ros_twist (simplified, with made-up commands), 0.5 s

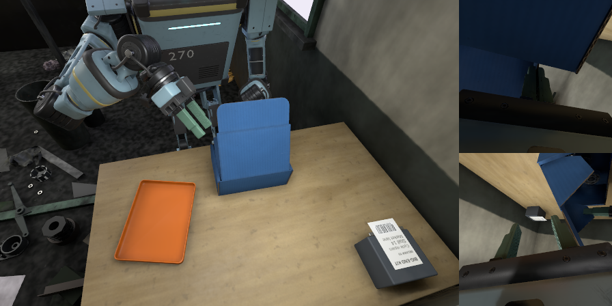R 534 -80 1107, 59 46 -66, -80 47 -38, 52. L 524 160 972, 100 0 -8, -1 100 -8, 2. Base. Camera 907 -151 1483, -58 22 -78, 33 95 3

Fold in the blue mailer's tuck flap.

right_twist: {linear: {x: 0.015, y: 0.164, z: 0.064}, angular: {x: -0.31, y: 0.05, z: 0.59}}
right_gripper: {position: 0.052}
left_twist: {linear: {x: 0.000, y: 0.000, z: 0.000}, angular: {x: 0.00, y: 0.00, z: 0.00}}
left_gripper: {position: 0.000}
cmd_vel: {linear: {x: 0.000, y: 0.000}, angular: {z: 0.000}}
